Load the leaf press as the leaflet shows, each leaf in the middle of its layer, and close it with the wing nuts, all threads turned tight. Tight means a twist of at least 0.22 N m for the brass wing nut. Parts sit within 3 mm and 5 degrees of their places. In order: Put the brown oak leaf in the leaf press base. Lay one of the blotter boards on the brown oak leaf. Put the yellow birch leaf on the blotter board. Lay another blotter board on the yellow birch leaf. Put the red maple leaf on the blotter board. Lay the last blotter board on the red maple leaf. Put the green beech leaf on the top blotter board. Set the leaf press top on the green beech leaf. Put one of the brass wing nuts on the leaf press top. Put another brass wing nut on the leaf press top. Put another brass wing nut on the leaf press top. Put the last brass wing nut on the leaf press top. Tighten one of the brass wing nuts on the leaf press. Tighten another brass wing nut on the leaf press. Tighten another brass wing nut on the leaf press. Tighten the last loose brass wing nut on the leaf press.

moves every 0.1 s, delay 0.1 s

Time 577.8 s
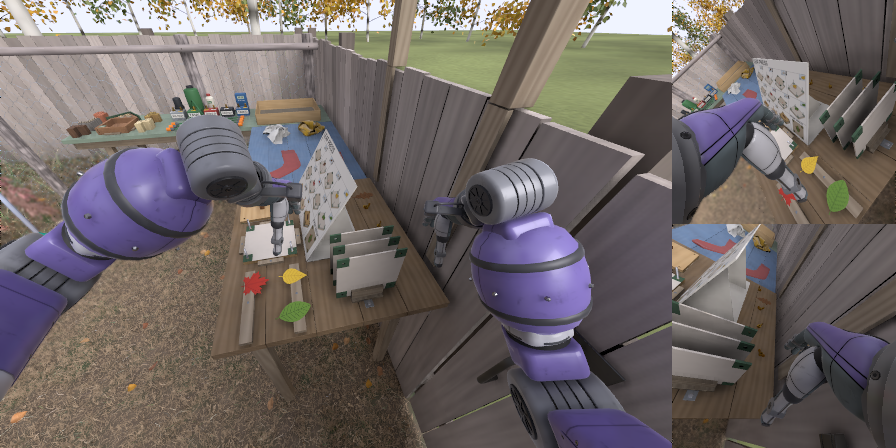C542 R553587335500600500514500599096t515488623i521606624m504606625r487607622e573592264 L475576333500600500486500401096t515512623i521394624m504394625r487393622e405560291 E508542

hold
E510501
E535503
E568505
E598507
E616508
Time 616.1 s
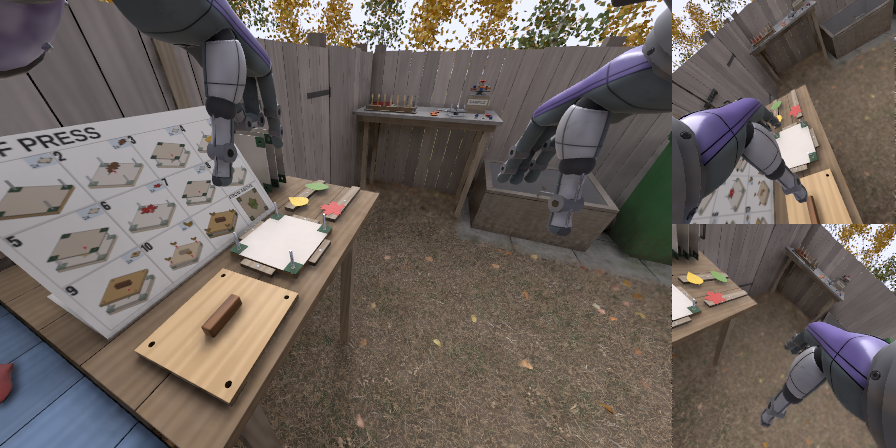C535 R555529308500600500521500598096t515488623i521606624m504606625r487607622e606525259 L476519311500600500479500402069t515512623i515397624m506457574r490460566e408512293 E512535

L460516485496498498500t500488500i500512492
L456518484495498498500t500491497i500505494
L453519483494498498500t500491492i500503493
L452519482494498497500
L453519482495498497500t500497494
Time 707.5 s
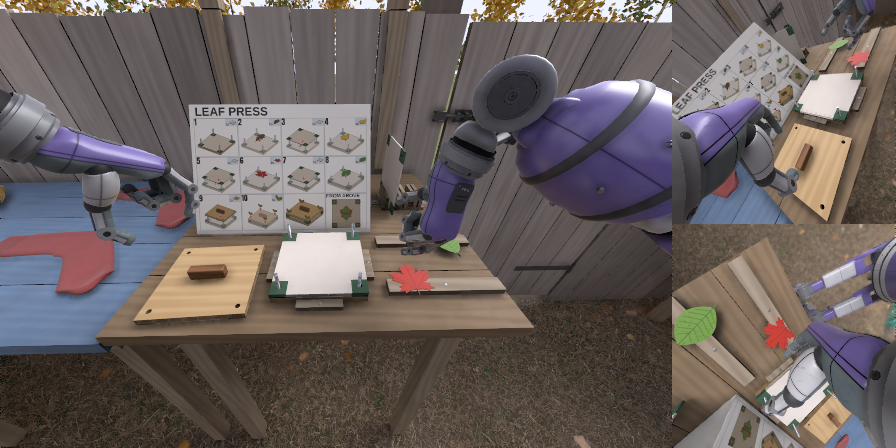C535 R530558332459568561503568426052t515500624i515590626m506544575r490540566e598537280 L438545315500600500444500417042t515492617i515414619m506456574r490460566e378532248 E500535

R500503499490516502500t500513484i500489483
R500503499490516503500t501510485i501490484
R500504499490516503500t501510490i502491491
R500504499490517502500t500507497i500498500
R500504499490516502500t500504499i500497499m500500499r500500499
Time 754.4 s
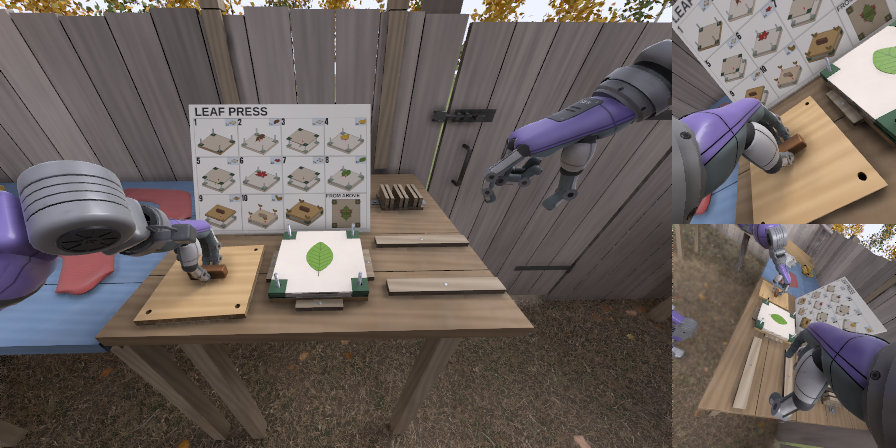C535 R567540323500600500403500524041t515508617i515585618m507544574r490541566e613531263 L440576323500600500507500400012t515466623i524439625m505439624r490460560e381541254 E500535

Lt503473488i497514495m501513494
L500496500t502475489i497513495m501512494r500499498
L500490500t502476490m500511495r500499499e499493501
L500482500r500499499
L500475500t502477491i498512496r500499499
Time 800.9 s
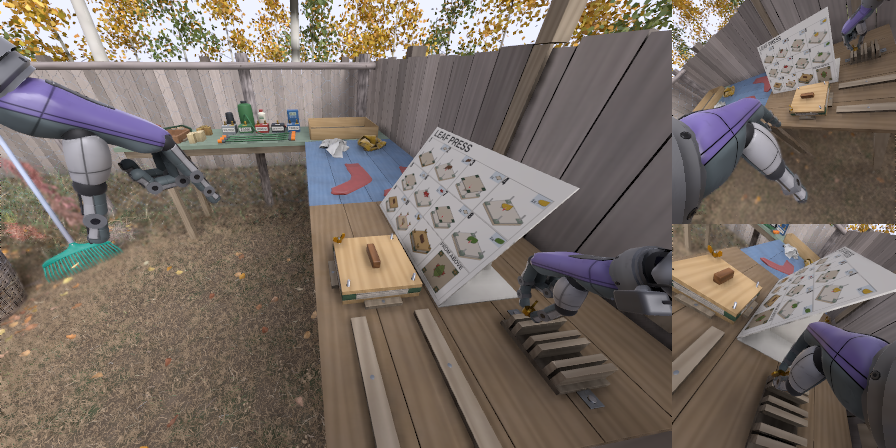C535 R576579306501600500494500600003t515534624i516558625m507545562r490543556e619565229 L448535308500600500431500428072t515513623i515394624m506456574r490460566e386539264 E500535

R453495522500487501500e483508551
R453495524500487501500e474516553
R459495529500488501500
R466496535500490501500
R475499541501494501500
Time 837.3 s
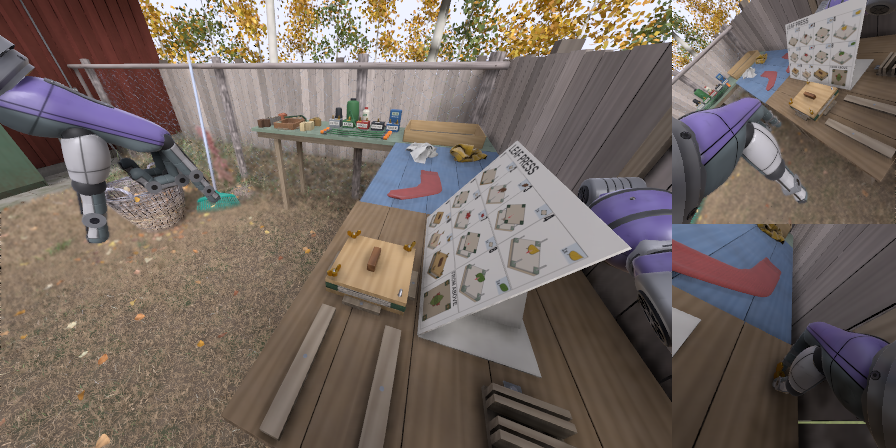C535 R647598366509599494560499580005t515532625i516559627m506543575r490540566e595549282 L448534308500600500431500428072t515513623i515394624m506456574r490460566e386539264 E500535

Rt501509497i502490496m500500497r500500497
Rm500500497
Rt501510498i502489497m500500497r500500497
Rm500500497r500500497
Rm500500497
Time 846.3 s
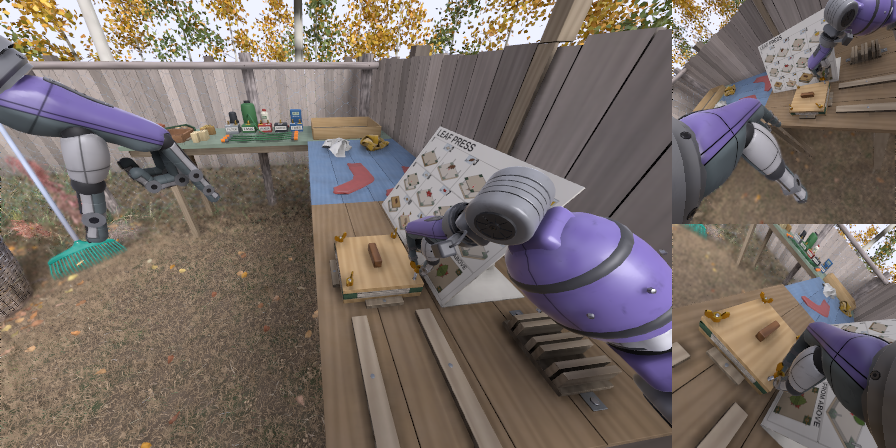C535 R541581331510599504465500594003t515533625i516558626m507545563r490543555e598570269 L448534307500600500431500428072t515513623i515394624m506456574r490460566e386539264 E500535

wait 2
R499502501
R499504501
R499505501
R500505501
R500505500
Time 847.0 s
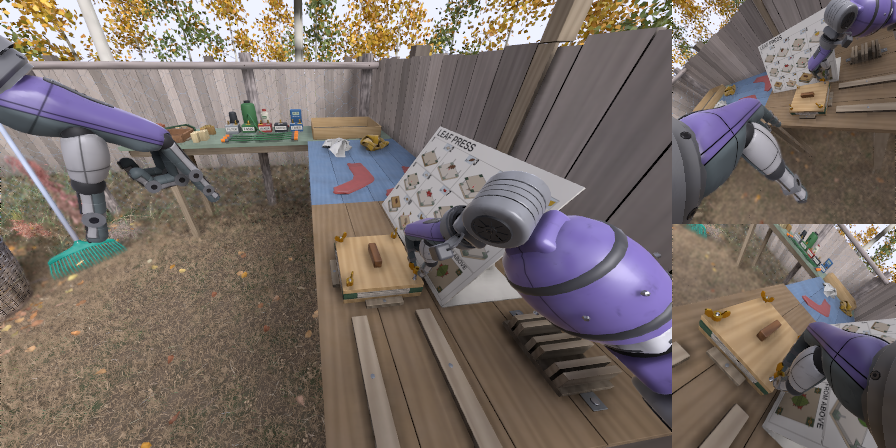C535 R541583332510599504465500594003t515533625i516558626m507545563r490543555e598570268 L448534307500600500431500428072t515513623i515394624m506456574r490460566e386539264 E500535

R500505500
R500503500
hold
hold
R500503500
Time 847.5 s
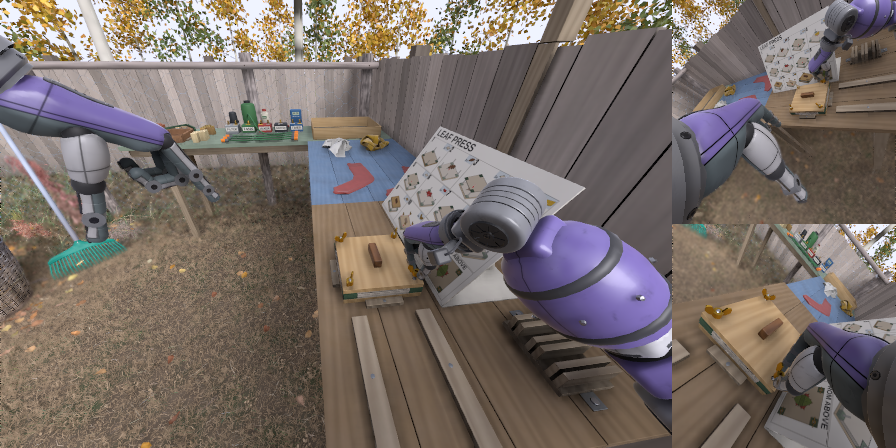C535 R541584332510599504465500594003t515533625i516558626m507545563r490543555e598571267 L448534307500600500431500428072t515513623i515394624m506456574r490460566e386539264 E500535

R500505500
R500505500
R500503500
R500502500
hold
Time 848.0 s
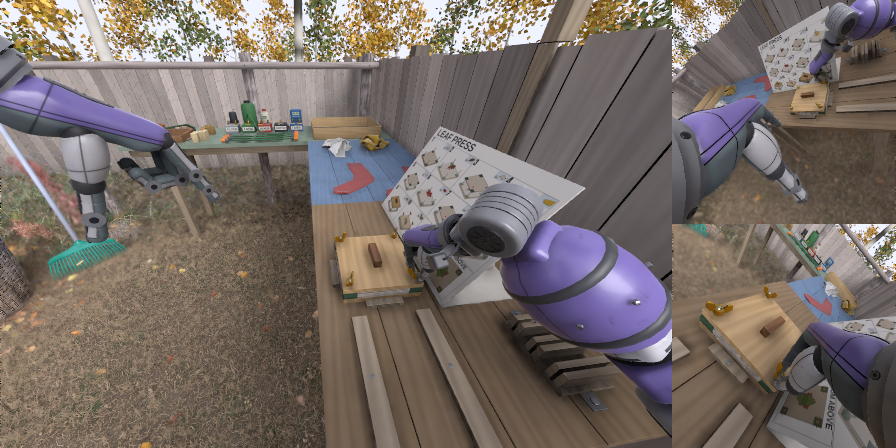C535 R541586332510599504465500594003t515533625i516558626m507545563r490543555e598572267 L448534307500600500431500428072t515513623i515394624m506456574r490460566e386539264 E500535

hold
hold
Rt501505499i501495499 Lt500494502i499505502
Rt501500500i500499500 Lt500489502i499510502
Rt500499500i500501500 Lt500489501i500511501
Rt500498500i500501500 Lt500489500i500509500
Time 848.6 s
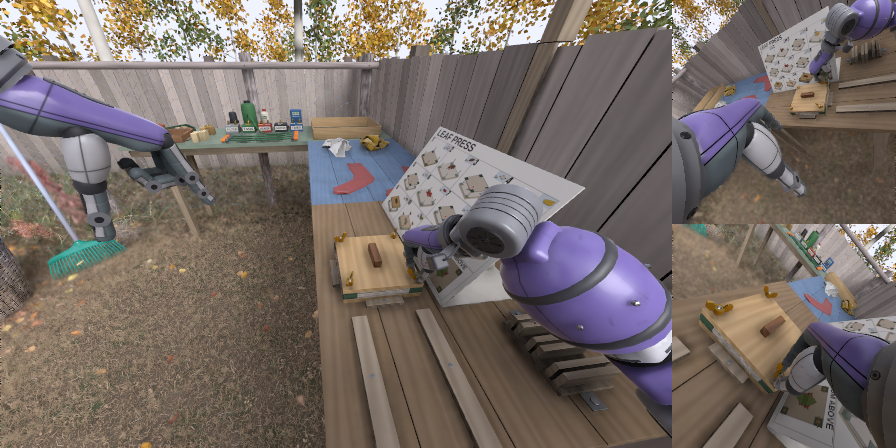C535 R541586332510599504465500594005t515532625i516559627m507545563r490543555e598572266 L448534307500600500431500428059t515504625i515404626m506456574r490460566e386539264 E500535

Rt500498500i500502500 Lt500491500
Rt500497500i500503500 Lt500489500i500508499
Rt500493500i499510499m500500502r500498504 Lt500489500i500509500
Rm500499507r500497506 Lt500490500i500510500
Rt500497500i499506499m500500505r500498508 Lt500491500i500511500
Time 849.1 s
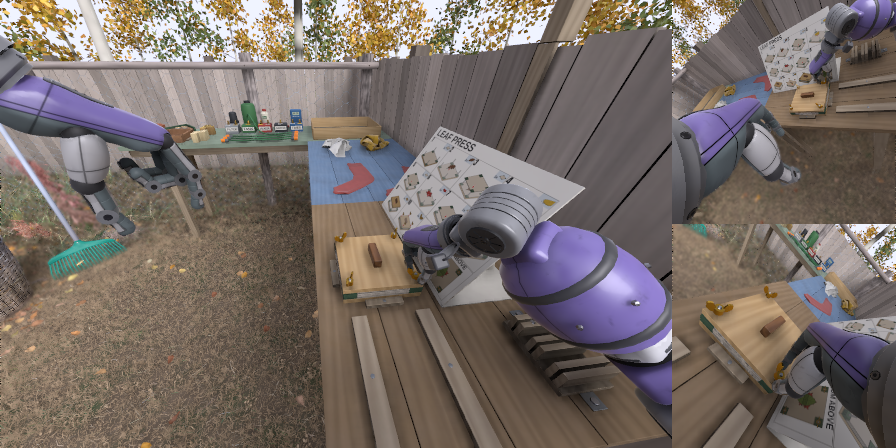C535 R541586332510599504465500594014t515526625i515566626m507544565r490542558e598572266 L448534307500600500431500428036t515488625i515417626m506456574r490460566e386539264 E500535

Ri500501499m500500502 Lt500491500i500512500
Rm500500502r500500504 Lt500491500i500508500
Rm499501503 Lt500496500i500506500
Rt500501499m499501503 Lt500496500i500504500
Rm500500502r500500501 Lt500496499i500506499
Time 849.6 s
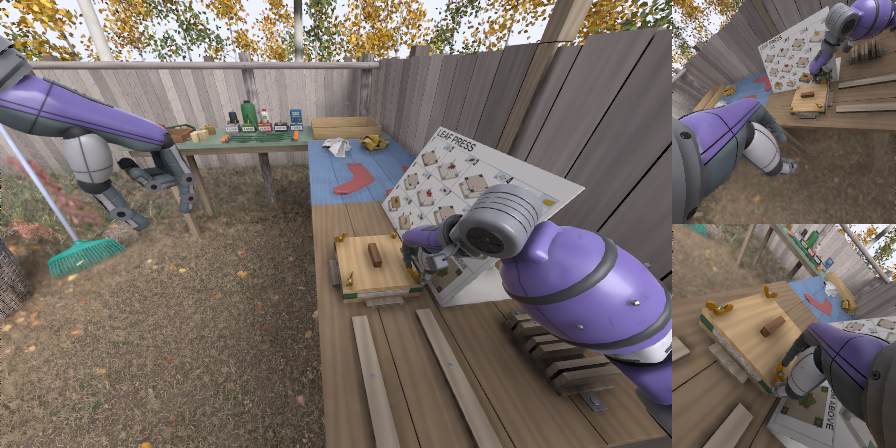C535 R541586332510599504465500594017t515524625i515569625m506544571r490540565e598572266 L448534307500600500431500428018t515477625i515430626m506456574r490460566e386539264 E500535

Rm500500502 Lt501487497i502514497m500500498r500500498
Lt500499500i500500499m500500501r500501500
Rm500500502 Li499496501m500500501r500500501
Lm500500501r500500501
R500499500m500499501
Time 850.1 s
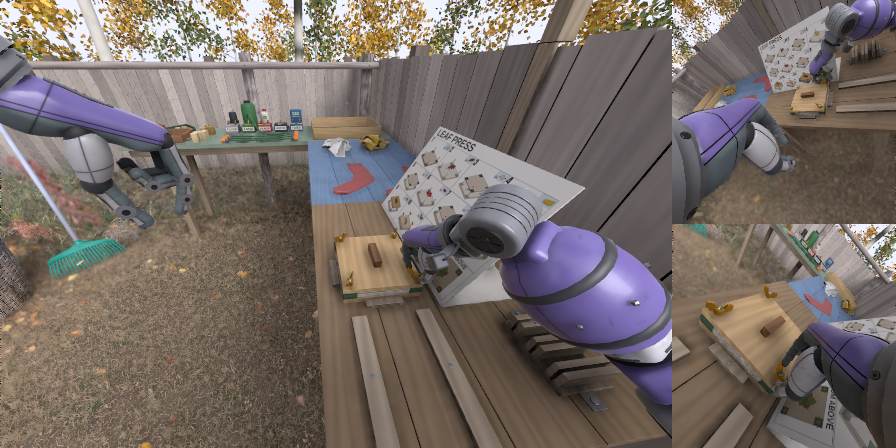C535 R541586332510599504465500594016t515525624i515569625m506544573r490540566e598572266 L448534307500600500431500428012t515473624i515434625m506456575r490460566e386539264 E500535

R500498500
R500496500
R500492500
R500485500
R500477500
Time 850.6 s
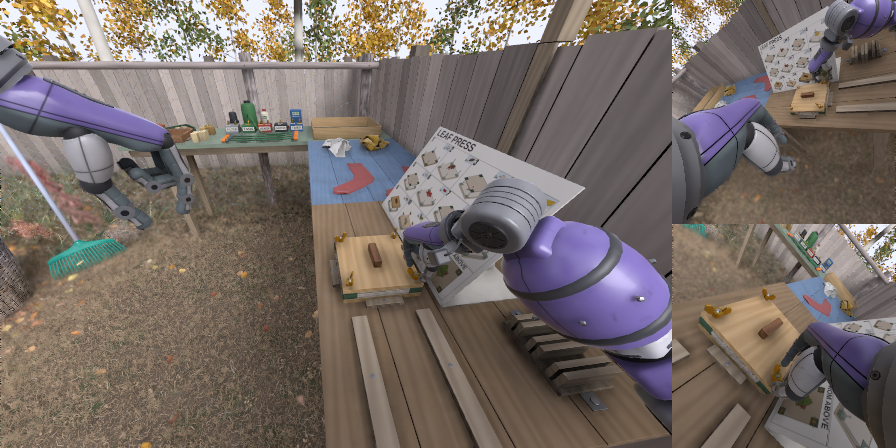C535 R541584332510599504465500594016t515525624i515569625m506543574r490540566e598571267 L448534307500600500431500428014t515474625i515433626m506456575r490460566e386539264 E500535

R500473500
R500474500
R500482500
R500491500
R500498500
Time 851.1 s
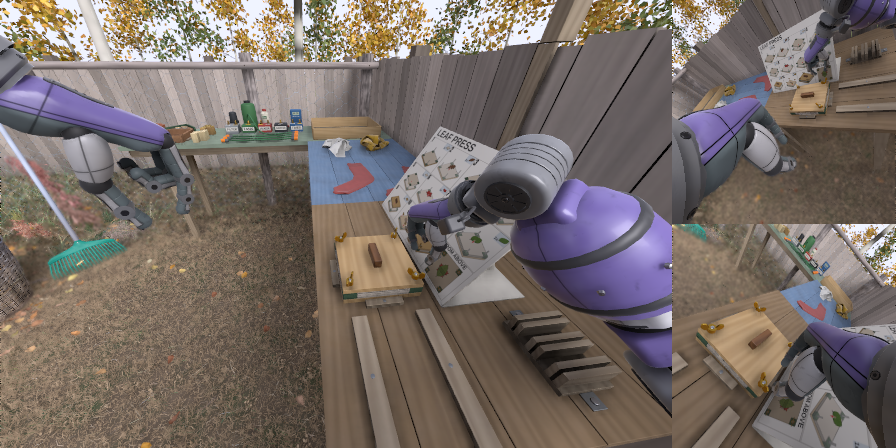C535 R541572332510599504465500594016t515525624i515569625m506543574r490540566e597566273 L448534307500600500431500428014t515474625i515433626m506456575r490460566e386539264 E500535

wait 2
B500501498
B500505492
B500512483
B501519474
B501524467
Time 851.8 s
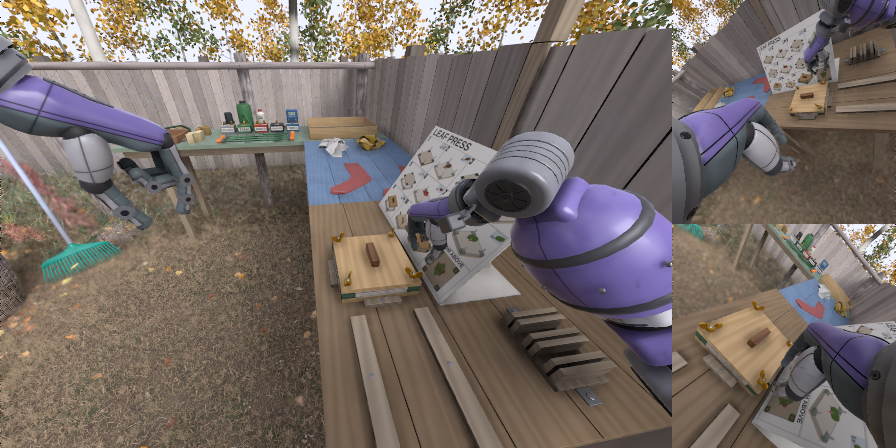C535 R541572332510599504465500594016t515525624i515569625m506543574r490540566e596566273 L448534307500600500431500428014t515474625i515433626m506456575r490460566e386539264 E500535

B502528460
B502531456
B502535451
B502536449
B503535450
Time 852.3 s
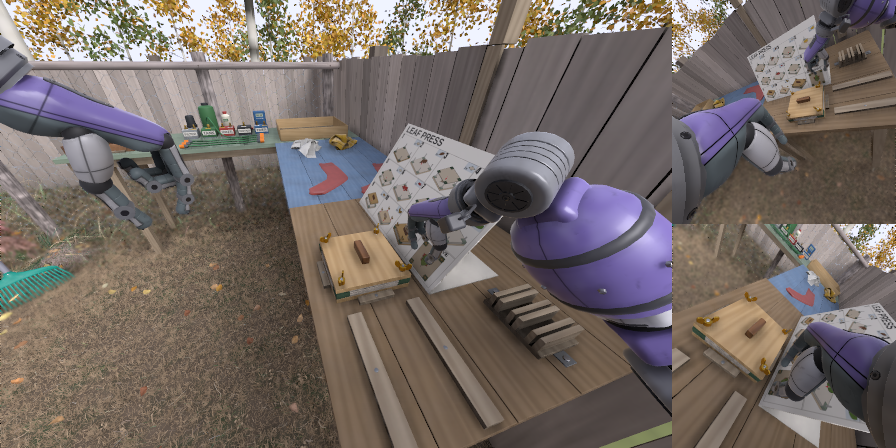C535 R541572332510599504465500594016t515525624i515569625m506543574r490540566e596566273 L448534307500600500431500428014t515474625i515433626m506456575r490460566e386539264 E500535

B503533453
B502532455
B501528460
B501524466
B501518474
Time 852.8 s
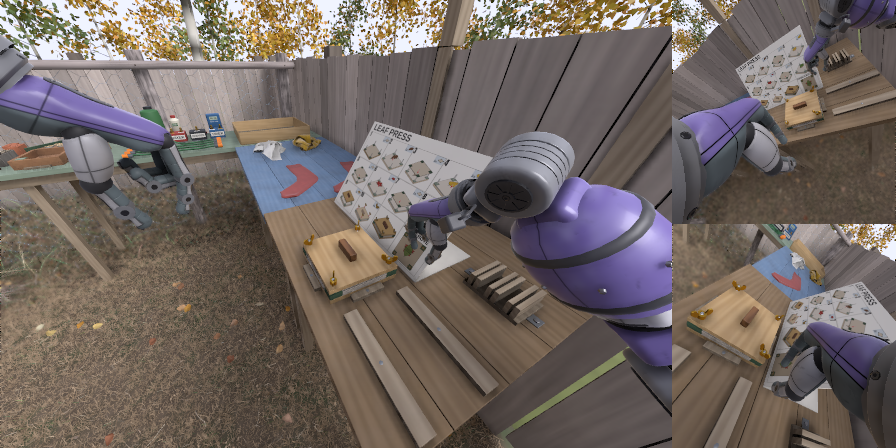C535 R541572332510599504465500594016t515525624i515569625m506543574r490540566e597566273 L448534307500600500431500428014t515474625i515433626m506456575r490460566e387539264 E500535

B501513482
B500507490
hold
hold
hold
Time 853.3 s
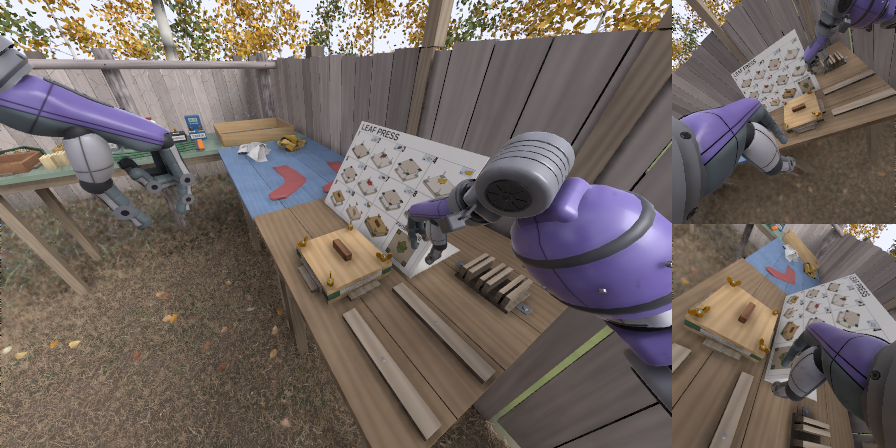C535 R541572332510599504465500594016t515525624i515569625m506543574r490540566e597566273 L448534307500600500431500428014t515474625i515433626m506456575r490460566e387539264 E500535

hold
hold
hold
hold
R491505508500494502500t500495500i500504500 L508508506500503500500
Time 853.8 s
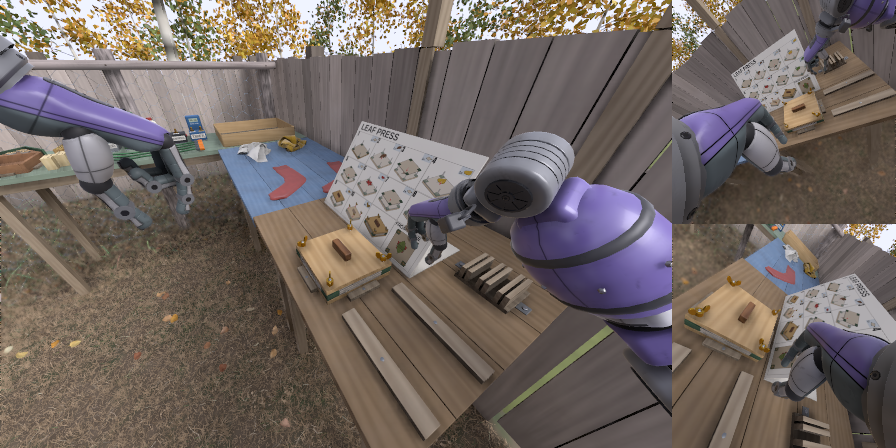C535 R541572332510599504465500594016t515525624i515569625m506543574r490540566e596566273 L448534307500600500431500428014t515474625i515433626m506456575r490460566e386539264 E500535

R482510516499488504500t500492500i500507500 L516516513500506500500
R479513520499484506500 L522523520500508500500
R479512521499484506500 L526526523500509500500
R481510517499487505500 L529529525500510500500
R485508513500490504500 L530531526500511500500
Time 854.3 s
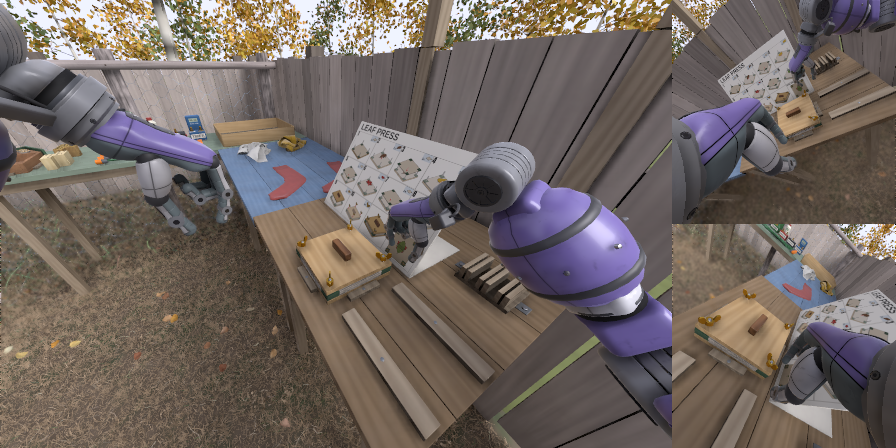C535 R532577339502600503446499584027t515518624i515576625m506543574r490540566e591568275 L457543315500600500423500436014t515474625i515433626m506456575r490460566e392544270 E500535

R492505507500494503500 L531532526501512500500
L532532526501512500500
L532531526501511500500
L532531527500511500500
L531531527500511500500
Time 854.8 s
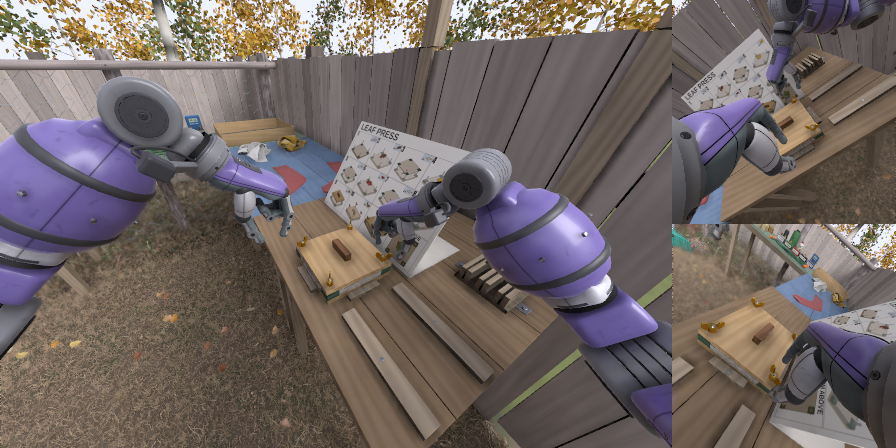C535 R528579343498600502438497579027t515518624i515576625m506543574r490540566e589569277 L473560329500600500411500454014t515474625i515433626m506456575r490460566e405553281 E500535

L531531526501511500500
L529533524501510499500
L524534520501509499500
L514532513501505500500
L507529506501502500500
